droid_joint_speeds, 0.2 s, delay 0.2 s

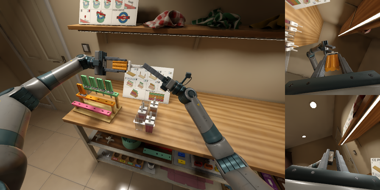R joints 46 9 -37 94 -60 28 -35, 667 139 1268, 20 88 44, 89 2 -45, 26. L joints 75 56 -65 75 -13 74 36, 661 261 1261, 0 -100 1, 45 1 89, 46. Torso joints 752. Base. Head 14 37. Camera 140 24 1491, 77 20 -60, 25 -97 0

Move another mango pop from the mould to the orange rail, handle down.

[0.61, 0.31, -0.53, -0.30, -0.28, 0.70, 0.15, 0.80, 0.45, -0.18, -0.29, -0.66, -1.00, 0.83, -0.46, 0.67, 0.000, 0.000, 0.000, 0.00, 0.00, 0.00]
